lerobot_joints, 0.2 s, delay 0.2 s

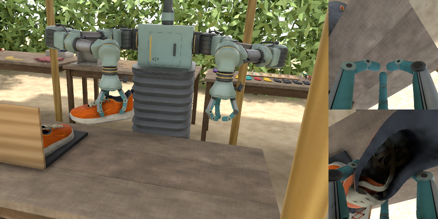R joints 93 41 -99 117 120 -100 74, 437 -170 172, 0 0 -100, 84 54 0, 90, tips 0 -63 146, 36 27 146, -42 30 147. L joints 87 49 -85 102 125 -113 -20, 502 267 192, 0 0 -100, 35 94 0, 17, tips 0 16 132, 14 -8 132, -14 -8 132. Torso joints 395. Base. Camera 1448 172 535, -94 -11 -32, -13 99 5
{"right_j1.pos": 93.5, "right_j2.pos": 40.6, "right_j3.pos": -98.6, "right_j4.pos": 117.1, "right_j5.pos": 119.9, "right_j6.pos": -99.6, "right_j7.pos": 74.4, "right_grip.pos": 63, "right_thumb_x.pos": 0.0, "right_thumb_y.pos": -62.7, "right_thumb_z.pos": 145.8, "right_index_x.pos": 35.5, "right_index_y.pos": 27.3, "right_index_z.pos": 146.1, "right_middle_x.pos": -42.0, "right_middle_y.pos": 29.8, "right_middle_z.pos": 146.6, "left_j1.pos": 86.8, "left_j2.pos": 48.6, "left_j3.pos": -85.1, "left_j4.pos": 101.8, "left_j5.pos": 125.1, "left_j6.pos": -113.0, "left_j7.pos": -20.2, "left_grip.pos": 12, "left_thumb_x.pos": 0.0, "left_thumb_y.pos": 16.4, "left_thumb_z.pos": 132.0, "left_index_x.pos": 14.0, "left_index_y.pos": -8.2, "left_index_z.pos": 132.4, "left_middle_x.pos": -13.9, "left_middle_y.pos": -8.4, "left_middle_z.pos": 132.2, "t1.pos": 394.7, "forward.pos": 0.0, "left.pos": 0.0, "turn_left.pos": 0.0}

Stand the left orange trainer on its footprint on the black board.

{"right_j1.pos": 100.1, "right_j2.pos": 54.7, "right_j3.pos": -103.8, "right_j4.pos": 119.2, "right_j5.pos": 122.5, "right_j6.pos": -98.9, "right_j7.pos": 93.2, "right_grip.pos": 53, "right_thumb_x.pos": 0.0, "right_thumb_y.pos": -42.7, "right_thumb_z.pos": 146.7, "right_index_x.pos": 19.6, "right_index_y.pos": 11.2, "right_index_z.pos": 141.2, "right_middle_x.pos": -27.1, "right_middle_y.pos": 15.7, "right_middle_z.pos": 144.0, "left_j1.pos": 86.8, "left_j2.pos": 48.6, "left_j3.pos": -85.2, "left_j4.pos": 101.8, "left_j5.pos": 125.1, "left_j6.pos": -113.0, "left_j7.pos": -20.2, "left_grip.pos": 12, "left_thumb_x.pos": 0.0, "left_thumb_y.pos": 15.9, "left_thumb_z.pos": 132.1, "left_index_x.pos": 13.7, "left_index_y.pos": -7.9, "left_index_z.pos": 132.7, "left_middle_x.pos": -13.7, "left_middle_y.pos": -8.1, "left_middle_z.pos": 132.3, "t1.pos": 394.7, "forward.pos": 0.0, "left.pos": 0.0, "turn_left.pos": 0.0}
